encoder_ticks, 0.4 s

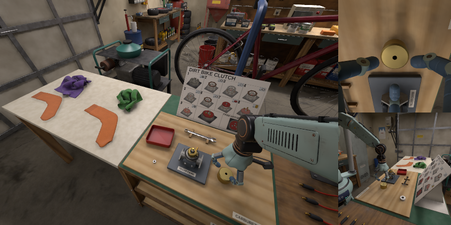R joints -31 14 109 -7 48 -128, 369 228 84, 1 1 -100, -96 29 0, 55, tips 0 -35 138, 31 18 139, -31 18 139. Torso joints 205. Base. Camera 41 261 615, 57 45 -69, 62 -78 0
1693,2205,3288,1969,2594,594,55,0,-35,138,31,18,139,-31,18,139,205,0,0,2048

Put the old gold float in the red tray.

1600,2192,3186,1963,2720,678,51,0,-34,135,29,17,134,-29,17,134,205,0,0,2048
